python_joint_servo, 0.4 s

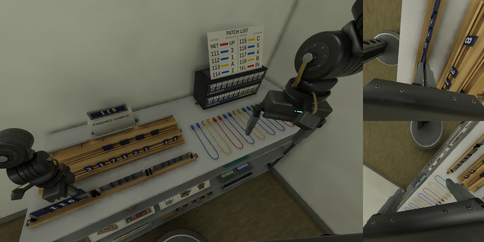R joints 142 43 -112 141 -70 34 -155, 350 -263 405, 0 0 -100, 30 95 0, 110. L joints 90 68 -116 130 -69 -16 79, 338 407 116, 0 0 -100, 94 34 0, 4. Torso joints 894. Camera 130 -5 710, 68 -4 -73, -6 -100 0
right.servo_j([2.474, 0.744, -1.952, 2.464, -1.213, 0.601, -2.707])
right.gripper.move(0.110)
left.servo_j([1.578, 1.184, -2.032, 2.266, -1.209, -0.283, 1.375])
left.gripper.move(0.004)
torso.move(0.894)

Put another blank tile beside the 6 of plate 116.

right.servo_j([2.477, 0.744, -1.951, 2.462, -1.215, 0.606, -2.709])
left.servo_j([1.529, 1.155, -2.100, 2.204, -1.105, -0.338, 1.319])
left.gripper.move(0.000)
torso.move(0.893)
